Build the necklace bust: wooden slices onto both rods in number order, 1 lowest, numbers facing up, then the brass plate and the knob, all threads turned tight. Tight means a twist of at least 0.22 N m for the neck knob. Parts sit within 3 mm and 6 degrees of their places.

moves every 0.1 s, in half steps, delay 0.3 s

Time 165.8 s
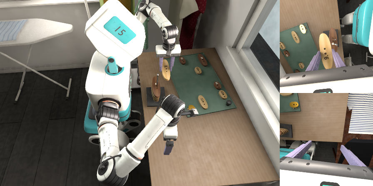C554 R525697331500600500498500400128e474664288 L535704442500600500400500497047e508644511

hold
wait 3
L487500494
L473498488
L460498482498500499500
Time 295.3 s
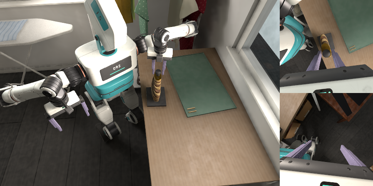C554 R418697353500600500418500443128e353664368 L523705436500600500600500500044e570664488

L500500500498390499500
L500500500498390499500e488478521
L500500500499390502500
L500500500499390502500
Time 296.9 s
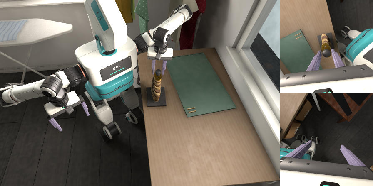C554 R418697353500600500418500443128e353664368 L523705436500600500401500486044e559647502

L500500500500390500500e500500500
L500500500500388500500e501502498
L500500500500388500500e501502498
L500500500500390500500e501500498
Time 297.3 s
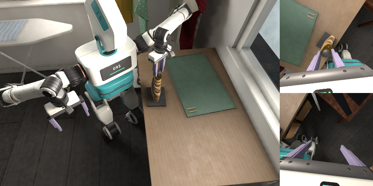C554 R418697353500600500418500443128e353664368 L523705436500600500452500412044e559647501

L500500500500392500500
L500500500500404500500
L500500500500422500500
L500500500502454501500
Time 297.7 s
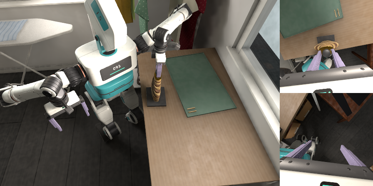C554 R418697353500600500418500443128e353664368 L523705436500600500523500403044e559647502

L500500500502484501500
L500500500500498500500
L500500500500500500474
hold
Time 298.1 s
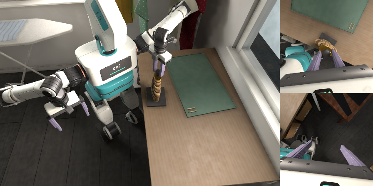C554 R418697353500600500418500443128e353664368 L523705436500600500565500424044e557645503

L500500500
hold
hold
hold
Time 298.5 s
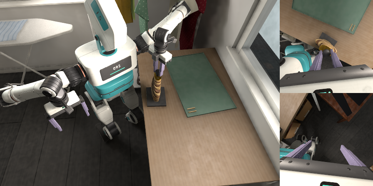C554 R418697353500600500418500443128e353664368 L523705436500600500565500424032e557645503

L500500500500532500500
L500500500500568500500
L500500500500592500500
L500500500498604499500
L500500500500608500500
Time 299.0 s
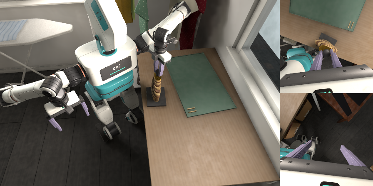C554 R418697353500600500418500443128e353664368 L523705436500600500537500407032e559646502

L500500500500610500500e516520488
L500500500500610500500
L500500500499610502500
L500500500499610502500e514522489
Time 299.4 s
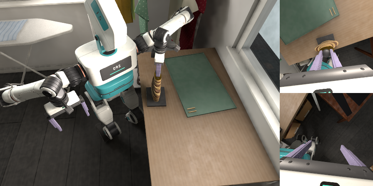C554 R418697353500600500418500443128e353664368 L523705436500600500467500406032e563651498

L500500500499612502500
L500500500499612502500
L499500502499610502500e512520488
L499500502499610502500
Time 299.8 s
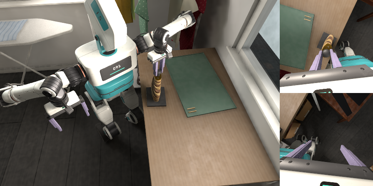C554 R418697353500600500418500443128e353664368 L523705436500600500408500461032e566656495

L499500502499610502500
L500500500502610501500e510520483
L500500500502610501500
L500500500502612501500
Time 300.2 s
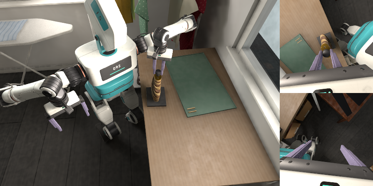C554 R418697353500600500418500443128e353664368 L523705436500600500409500542032e569661491

L499500502502612501500e505510494
L501500503502610501500e500500500
L502500501502610501500e500498504
L502500501502610501500e501502498
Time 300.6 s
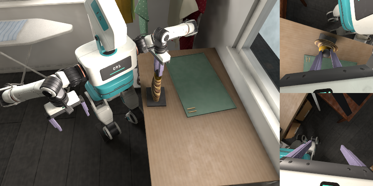C554 R418697353500600500418500443128e353664368 L523705436500600500480500598032e570664488

L500500500502610501500e501500498
L500500500500612500500e501500498
L500500500500612500500e500498500
L502500501500610500500e501502498
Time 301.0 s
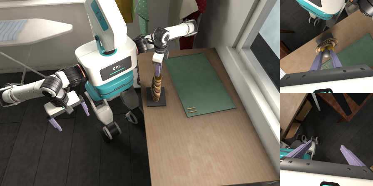C554 R418697353500600500418500443128e353664368 L523705436500600500559500581032e570664488

L500500500500608500500e500500500
L500500500500598500500
L500500500500580500512
L500500500500546500500e502506496
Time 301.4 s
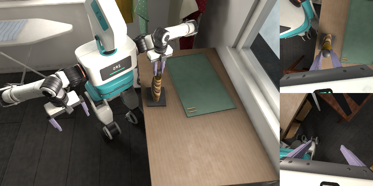C554 R418697353500600500418500443128e353664368 L523705436500600500598500521032e570664488

hold
L500500500500502500500
hold
hold
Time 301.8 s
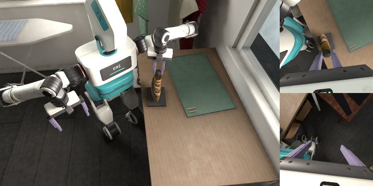C554 R418697353500600500418500443128e353664368 L523705436500600500599500484038e571666487

L500500500500494500500
L500500500500468500500
L500500500500436500500
L500500500500410500500e493482516
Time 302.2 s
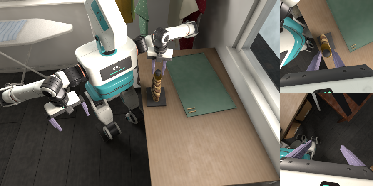C554 R418697353500600500418500443128e353664368 L523705436500600500599500488044e571666487

L500500500500396500500
L500500500500392500500
L500500500500390500500e489478519
L500500500500388500500
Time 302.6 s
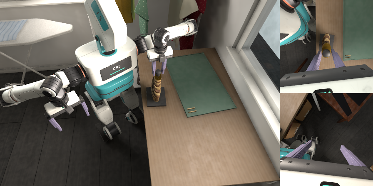C554 R418697353500600500418500443128e353664368 L523705436500600500584500554044e569663490

L499500502500388500500
L500500500500390500500e490480517
L500500500500390500500
L500498500500390500500e486478518
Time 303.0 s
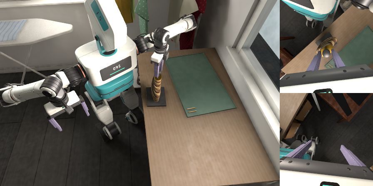C554 R418697353500600500418500443128e353664368 L523705436500600500527500596044e567658493

L500500500500390500500
L500500500500390500500e486478518
L500500500500390500500
L500500500500390500500
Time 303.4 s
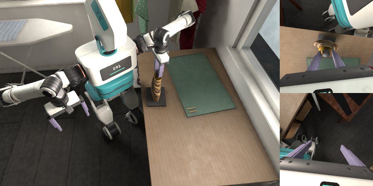C554 R418697353500600500418500443128e353664368 L523705436500600500447499585044e564654497

L500500500500390500500e481478518
L500500500501390498500
L498498499501390498500e488486508
L500500500498390499500e499500502
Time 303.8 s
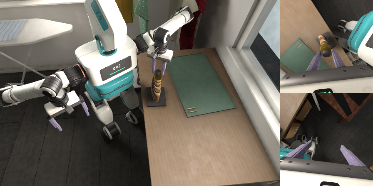C554 R418697353500600500418500443128e353664368 L523705436499600500402499518044e561649500

L502500501498388499500e501502503
L502500501500388500500e501502498
L500500500500390500500
L500500500500390500500e498498499
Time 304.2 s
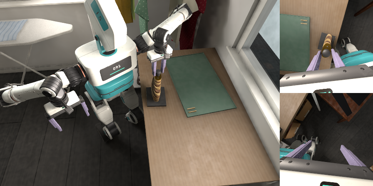C554 R418697353500600500418500443128e353664368 L523705436500600500421500439044e560648502

L500500500500390500500e502502496
L501500498500390500500
L500500500500392500500
L498498499500402500500
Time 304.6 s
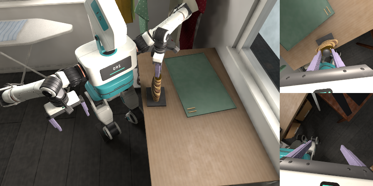C554 R418697353500600500418500443128e353664368 L523705436500600500492500400044e560647502

L500500500502420501500e501498498
L500500500500454500500
hold
L499500502500498500500
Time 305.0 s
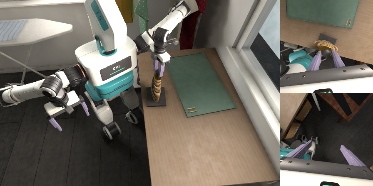C554 R418697353500600500418500443128e353664368 L523705436500600500560500420044e557645503

L500500500500500500474
hold
hold
hold
hold
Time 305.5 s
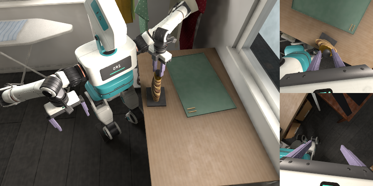C554 R418697353500600500418500443128e353664368 L523705436500600500565500424044e558645503

hold
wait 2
L500500500502534501500
L500500500500568500500
L500500500500590500500
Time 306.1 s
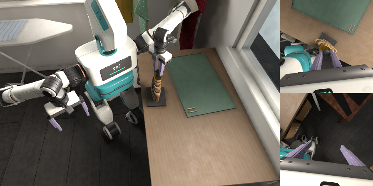C554 R418697353500600500418500443128e353664368 L523705436500600500565500424032e558645503

L500500500500602500500
L500500500500610500500
L499500502500612500500
L499500502500610500500e513518486
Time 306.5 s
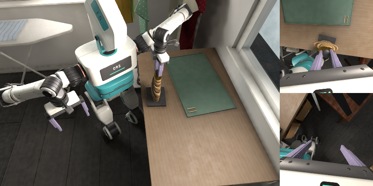C554 R418697353500600500418500443128e353664368 L523705436500600500518500402032e562650500

L499500502500610500500
L499500502500610500500
L499500502500610500500e509518484
L499500502500610500500
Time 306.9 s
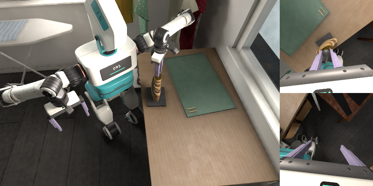C554 R418697353500600500418500443128e353664368 L523705436500600500431500427032e565655496

L499500502500612500500
L499500502500612500500e509518484
L501500503500610500500
L501500503500610500500
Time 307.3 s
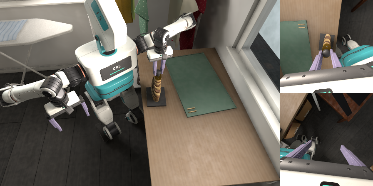C554 R418697353500600500418500443128e353664368 L523705436500600500400500502032e568659493

L501500503500612500500e507518484
L501500503500612500500
L502500501500610500500e503506493
L502500501500610500500e500500500
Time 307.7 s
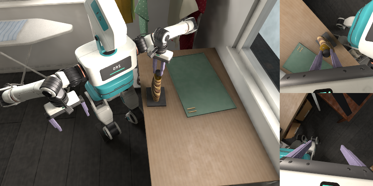C554 R418697353500600500418500443128e353664368 L523705436499600500427500568032e570663489

L502500501500610500500e499498502
L502500501498610499500e501504498
L502500501498610499500e500500500
L502500501498612499500e498496504
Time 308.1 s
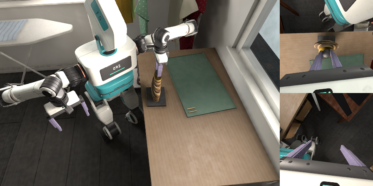C554 R418697353500600500418500443128e353664368 L523705436499600500511500599032e570664488

L502500501498612499500e499500502
L502500501500610500500e499500502
L500500500500608500500e501502498
L500500500500596500500
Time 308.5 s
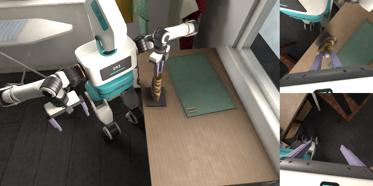C554 R418697353500600500418500443128e353664368 L523705436500600500575500566032e570665488

L500500500500580500512e505512489
L500500500500546500500
L500500500500516500500
hold
